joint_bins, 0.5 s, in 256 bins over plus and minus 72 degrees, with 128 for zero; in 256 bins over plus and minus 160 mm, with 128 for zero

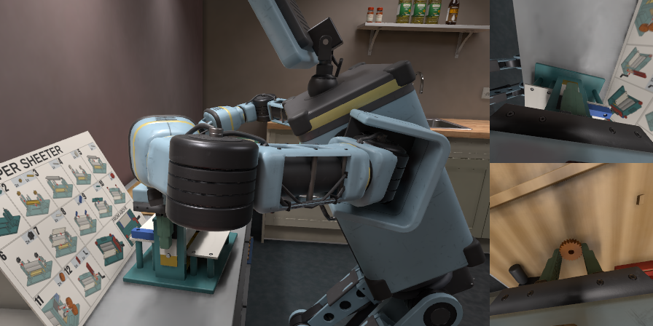R joints 124 61 -110 96 -96 80 -49, 513 -414 24, -1 -14 -99, 100 -8 0, 38. L joints 131 48 -101 117 -84 84 -27, 449 205 114, -1 0 -100, 99 -10 -1, 0. Torso joints 376. Base. Camera 256 834 471, 5 -96 -27, -100 -6 3

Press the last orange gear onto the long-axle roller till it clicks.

131 131 132 132 134 129 127 56 128 128 128 128 128 128 128 0 128 128 128 128
